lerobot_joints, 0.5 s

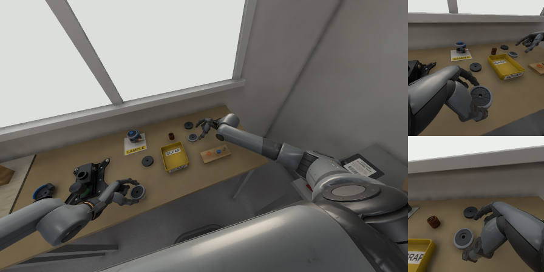R joints 25 46 -46 93 46 -31 65, 630 -133 57, 2 65 -76, 99 -12 -8, 51, tips 17 0 124, 28 92 125, 6 44 74, -13 40 67. L joints -6 95 -37 124 -129 8 -105, 363 213 75, -2 -60 -80, -99 -11 11, 36, tips 18 -11 124, 27 -81 125, 6 -45 64, -14 -43 56. Torso joints 714. Base. Camera 123 -20 663, 60 -17 -78, -27 -96 0
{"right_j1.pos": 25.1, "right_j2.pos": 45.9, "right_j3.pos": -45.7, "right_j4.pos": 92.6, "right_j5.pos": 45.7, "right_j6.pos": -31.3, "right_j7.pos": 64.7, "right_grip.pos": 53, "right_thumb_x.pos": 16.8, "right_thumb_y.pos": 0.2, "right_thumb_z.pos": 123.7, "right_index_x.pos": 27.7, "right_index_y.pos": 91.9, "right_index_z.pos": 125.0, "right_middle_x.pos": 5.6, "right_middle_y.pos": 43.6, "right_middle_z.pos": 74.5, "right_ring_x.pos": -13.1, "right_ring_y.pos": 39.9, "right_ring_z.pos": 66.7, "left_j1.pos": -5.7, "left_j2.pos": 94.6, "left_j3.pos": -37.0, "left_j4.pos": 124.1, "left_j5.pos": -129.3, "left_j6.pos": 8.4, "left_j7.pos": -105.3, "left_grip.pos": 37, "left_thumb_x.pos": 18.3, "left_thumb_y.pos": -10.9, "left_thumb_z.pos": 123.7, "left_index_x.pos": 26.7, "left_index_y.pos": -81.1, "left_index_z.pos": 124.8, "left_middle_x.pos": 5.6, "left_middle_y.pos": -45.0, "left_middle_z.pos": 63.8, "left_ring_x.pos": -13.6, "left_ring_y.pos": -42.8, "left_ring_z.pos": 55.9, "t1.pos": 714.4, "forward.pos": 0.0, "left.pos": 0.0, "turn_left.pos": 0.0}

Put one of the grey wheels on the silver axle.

{"right_j1.pos": 25.1, "right_j2.pos": 45.9, "right_j3.pos": -45.7, "right_j4.pos": 92.6, "right_j5.pos": 45.7, "right_j6.pos": -31.3, "right_j7.pos": 64.7, "right_grip.pos": 54, "right_thumb_x.pos": 17.2, "right_thumb_y.pos": 0.0, "right_thumb_z.pos": 123.7, "right_index_x.pos": 27.8, "right_index_y.pos": 92.0, "right_index_z.pos": 125.0, "right_middle_x.pos": 5.6, "right_middle_y.pos": 43.8, "right_middle_z.pos": 74.2, "right_ring_x.pos": -13.1, "right_ring_y.pos": 39.9, "right_ring_z.pos": 66.8, "left_j1.pos": -5.5, "left_j2.pos": 93.3, "left_j3.pos": -37.7, "left_j4.pos": 123.2, "left_j5.pos": -130.0, "left_j6.pos": 8.5, "left_j7.pos": -105.9, "left_grip.pos": 21, "left_thumb_x.pos": 19.2, "left_thumb_y.pos": -24.9, "left_thumb_z.pos": 122.7, "left_index_x.pos": 25.7, "left_index_y.pos": -68.4, "left_index_z.pos": 123.0, "left_middle_x.pos": 5.6, "left_middle_y.pos": -45.0, "left_middle_z.pos": 63.9, "left_ring_x.pos": -13.4, "left_ring_y.pos": -42.4, "left_ring_z.pos": 56.3, "t1.pos": 714.5, "forward.pos": 0.0, "left.pos": 0.0, "turn_left.pos": 0.0}
